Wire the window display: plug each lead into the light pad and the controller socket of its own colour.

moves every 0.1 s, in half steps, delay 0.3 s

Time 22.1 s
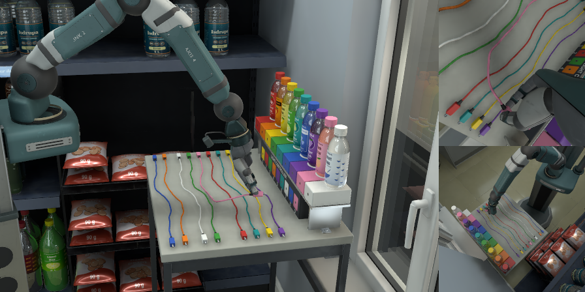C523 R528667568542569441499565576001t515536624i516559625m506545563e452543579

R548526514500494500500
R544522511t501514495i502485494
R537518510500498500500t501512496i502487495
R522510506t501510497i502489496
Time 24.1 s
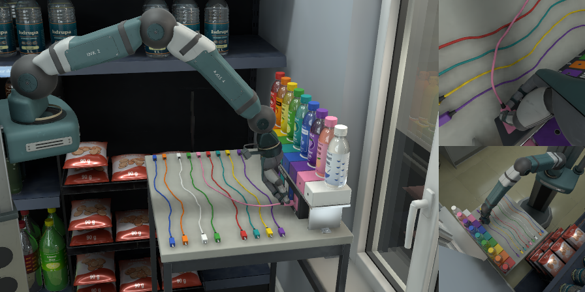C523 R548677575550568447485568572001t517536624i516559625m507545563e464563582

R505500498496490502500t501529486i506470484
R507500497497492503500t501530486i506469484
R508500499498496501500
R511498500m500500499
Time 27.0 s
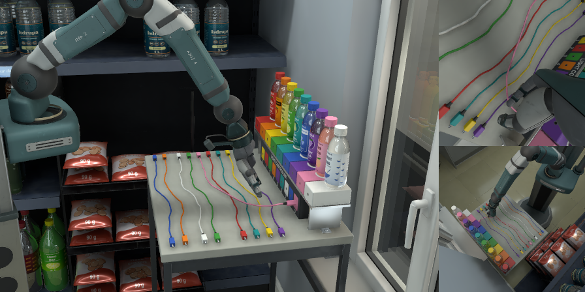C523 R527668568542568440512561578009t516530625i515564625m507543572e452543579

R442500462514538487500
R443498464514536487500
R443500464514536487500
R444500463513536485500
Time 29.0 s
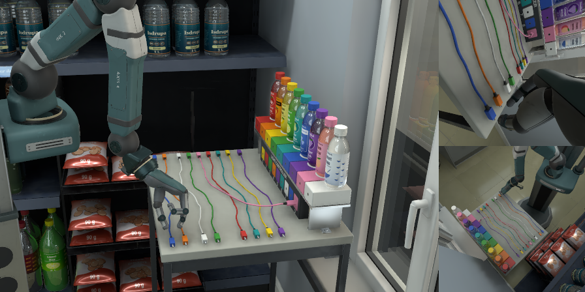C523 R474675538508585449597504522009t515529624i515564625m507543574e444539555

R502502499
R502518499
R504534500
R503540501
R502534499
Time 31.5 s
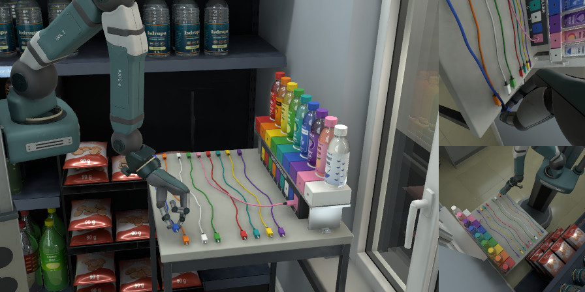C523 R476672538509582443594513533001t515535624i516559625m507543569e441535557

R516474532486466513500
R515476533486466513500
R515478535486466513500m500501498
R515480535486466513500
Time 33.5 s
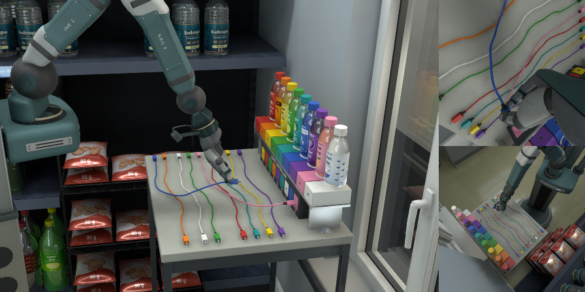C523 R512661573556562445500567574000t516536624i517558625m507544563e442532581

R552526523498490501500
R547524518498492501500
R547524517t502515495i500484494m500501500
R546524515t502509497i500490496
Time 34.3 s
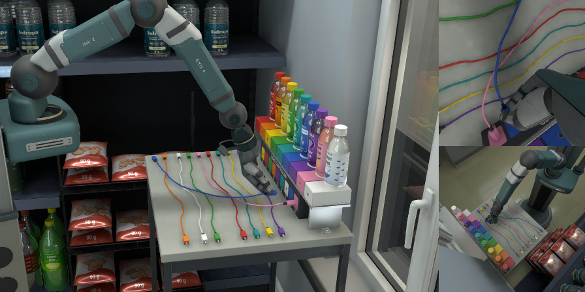C523 R538675583563561452486570570001t516536624i516558625m507545562e458552586

hold
hold
hold
R500500500499498498500
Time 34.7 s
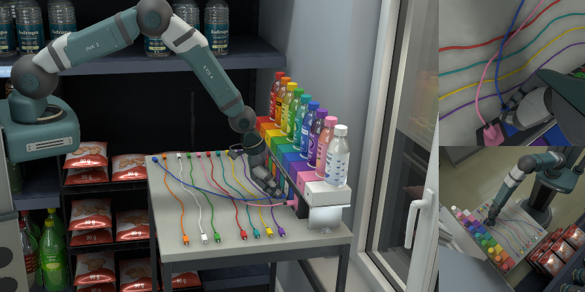C523 R543677585563561452485570570002t517535624i516559625m507545562e460556587

R503500503498496496500
R508500503498492495500
R511500504497492497500
R510500502
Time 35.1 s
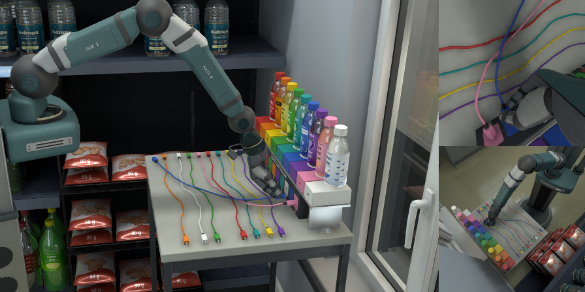C523 R543677585564560452485571569002t517535624i516559625m507545562e460556587

R510500502
R510500502
R510500502
Rt499509497i501490497
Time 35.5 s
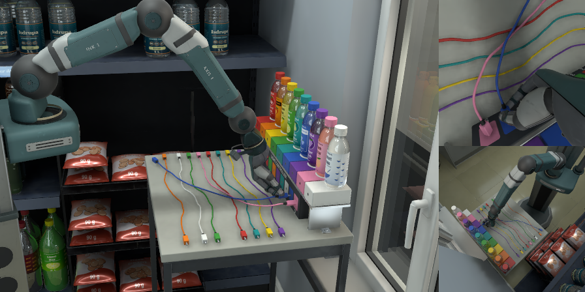C523 R545677585567558454484572567002t517535624i516559625m507545562e461557587

Rt499511496i502488496
Rt498513495i502486495
Rt499514495i503484495
R504498498500498500500t500523491i504476490m500500501
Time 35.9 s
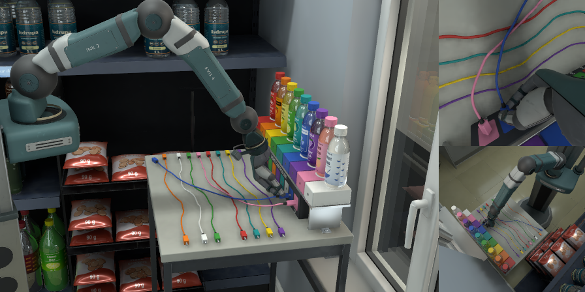C523 R546677586567558454483572568001t518536624i516559625m507545562e461558587

R504498498497494503500t501530486i506469484
R506498499497494503500t501530485i505468483
R509498500t501530485i506468483
R513498499m500500499
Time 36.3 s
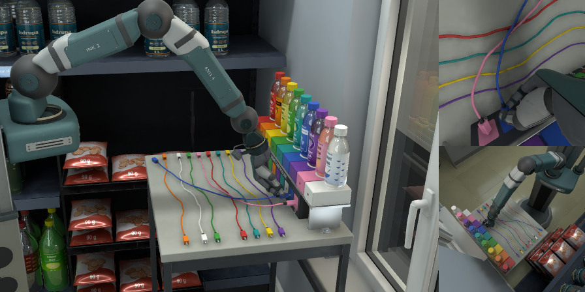C523 R546677586567559454483572567000t518537624i516558626m507545563e461558587

R515498500500500500500
R517498499
R520496500
R522496501
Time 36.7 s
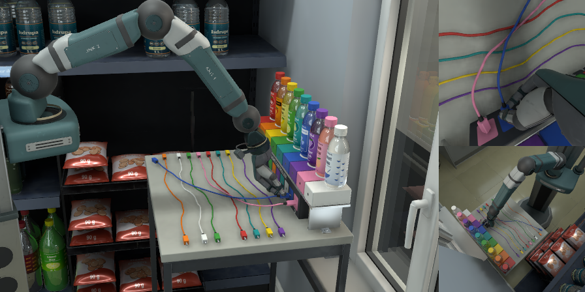C523 R547677586567559455480573566000t518538624i516558625m507545563e461559587

R525496502
R522496499
hold
hold
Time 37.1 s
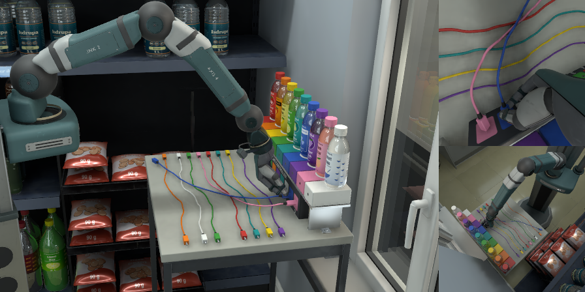C523 R548677586566560455479572566000t518538624i516558625m507545562e462560587

hold
R508498499t500523490i504474488
R499500498t500508497i501491497
R497500499t500499500i500501500
R496498502t500497500i499503500
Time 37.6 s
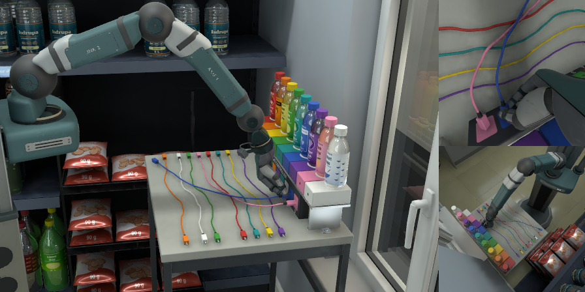C523 R549677586566560455479572566000t520538623i516559626m507545562e462560587

R484486509500498500500t500495500i499505500
R468474512502500499500t498494500i499504499m500499505
R450466500505510498500t497494501m500499504
R442466482509522496500t497496501i500501500m499499508
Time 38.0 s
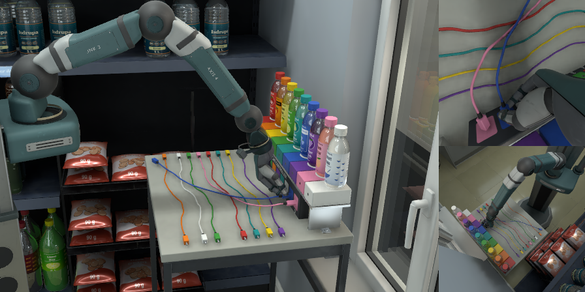C523 R548677586567559455480573566003t519536624i516561626m507545562e462559587

R444472468514530496500m499500504
R447480460514536496500i500499500
R454488459515538495500t499500500m500500502
R458492459515538495500m500500502
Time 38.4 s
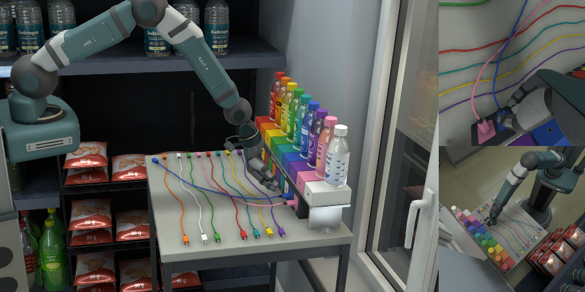C523 R540671586565560453486571569010t517529624i515565625m507544567e457550587

R461494461516538493500m500500502
R463494462516536493500m500500502
R466496463516536493500m500500502
R469498464517536495500m500500502
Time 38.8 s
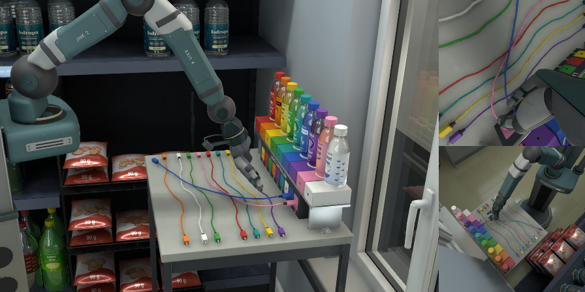C523 R529668578554563444507563578010t516529625i515565625m506544571e452543583

R467500464517536495500m500500502
R469498464516536493500
R469498464516536493500
R469498464516536493500
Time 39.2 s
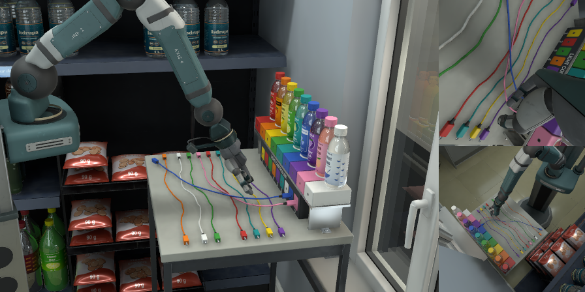C523 R522667571544567440528554580010t516529625i515565625m506544572e449539580

R469498464518536492500
R468500462518536492500
R468500462518536492500
R470500463517536490500
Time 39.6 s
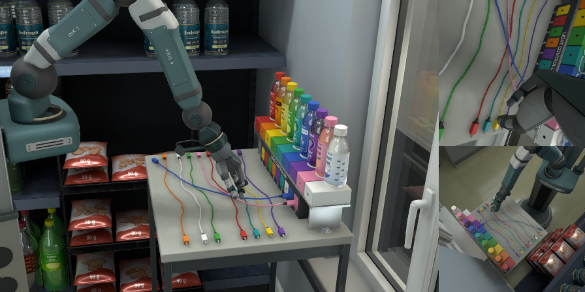C523 R515667563530573439553541574010t516529625i515565625m506544574e447536576

R470502463517536490500
R469504464517536490500
R469504465516534491500
R470506467514530492500
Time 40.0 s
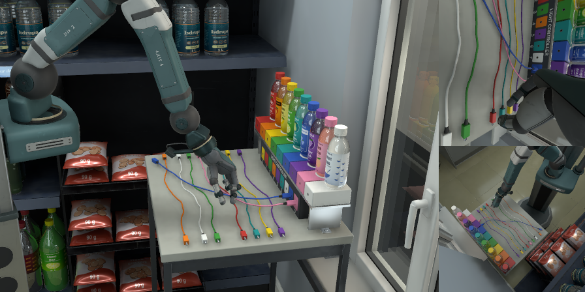C523 R508667556519579442573528562010t516529625i515565625m506544574e445535571

R473508468514530492500
R473512468514530492500
R473522468514528492500
R474530470512528493500
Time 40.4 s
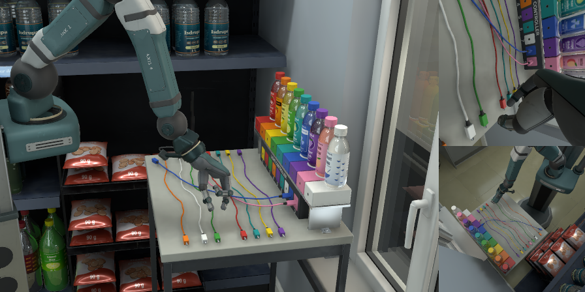C523 R501669550511585448587516546010t516529625i515565625m506544574e443534567

R478532475510522493500
R483524481508516494500
R489514490505510496500
R496504495
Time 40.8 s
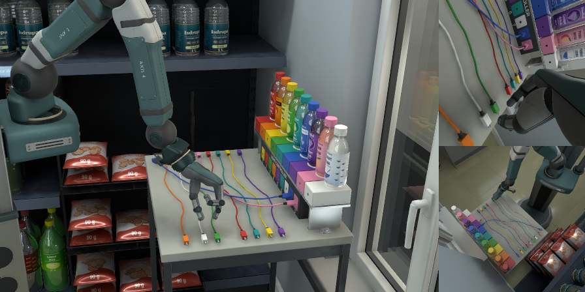C523 R496673544507589455596507528010t516529625i515565625m506544574e445537562

hold
hold
hold
R502518499
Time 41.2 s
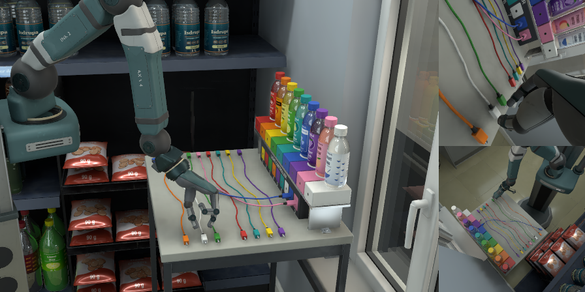C523 R493676542506591458598503520010t516529625i515565625m506544574e446540560

R503534501
R503542501
R501534502
R500520500
hold
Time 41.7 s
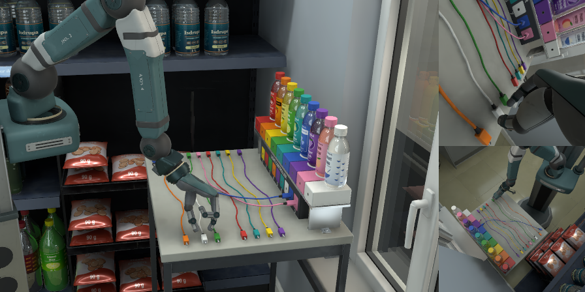C523 R494680542506591458598503520010t516529625i515565625m506544574e449543559

R500502500
Rt500505500i500496500
hold
Rt499505500i500496500
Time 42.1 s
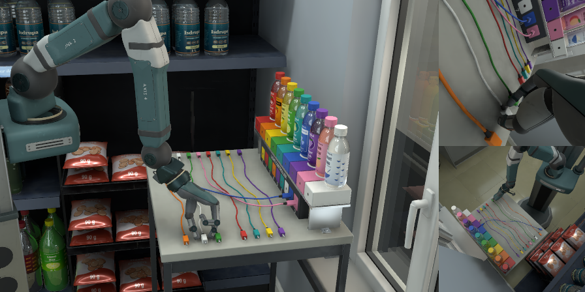C523 R494684542506591458598503520010t516529625i515564625m506544574e451547558

Rt500505500i501495500
Rt500505500i501495500
Rt500505500i501495500
Rt500504498i500495498
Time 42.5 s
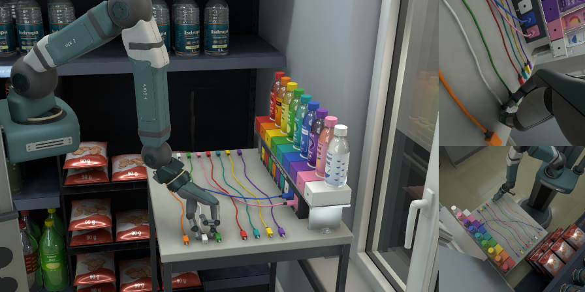C523 R494684542506591458598503520004t515534625i515561625m506544574e452547558

Rt501511495i502488495m500500497
Rt502518492i503482492
Rt501514495i502487495m500500497
R498496501498498501500t501508498i501493498m500500497
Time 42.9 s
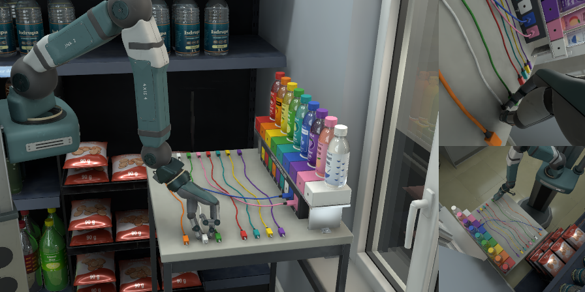C523 R494684542506591458598503520001t515535625i516560626m506544574e451547558

R499476503495494504500m500500497
R499454507492488508500m500500497
R499432513490480511500m500500497
R503422521486472513500
